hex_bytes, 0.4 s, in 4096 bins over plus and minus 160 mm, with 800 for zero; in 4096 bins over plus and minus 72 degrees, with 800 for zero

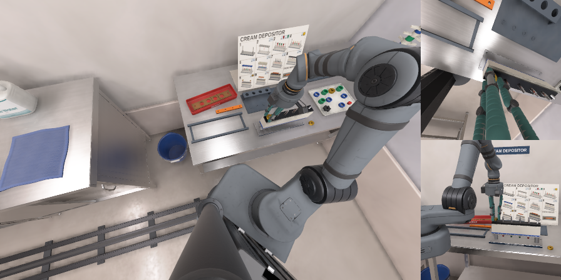R 303 618 371, 0 100 0, 16 0 99, 28. Base. Camera 765, 0 93 36, 100 0 0

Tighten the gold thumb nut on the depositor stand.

7FF7FE80480A7FCD3ADF4800800800
